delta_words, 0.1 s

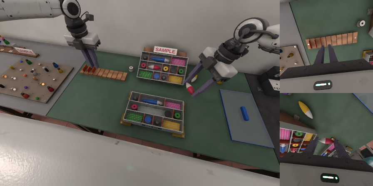R 232 410 297, -29 96 -6, 21 0 -98, 68. L -239 410 444, 1 100 -1, 98 -1 -22, 17. Base. Camera 484, 0 84 55, 100 0 0

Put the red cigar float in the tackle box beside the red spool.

R left 46 near 20 ccw 15 close 2 L left 19 down 6 away 15 tipaway 0 B500500500
